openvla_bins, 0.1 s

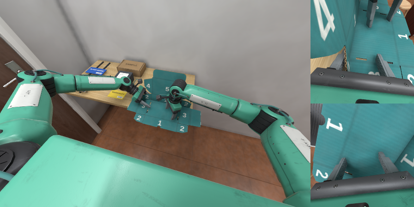R 94 59 687, -10 65 75, -31 -74 60, 79. L -34 -11 741, 78 55 31, -29 75 -60, 70. Base. Head 15 51. Camera 587, 0 -63 -78

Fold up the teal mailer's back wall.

128 128 128 128 128 128 184 128 128 128 128 128 128 159 128 128 128 128 128
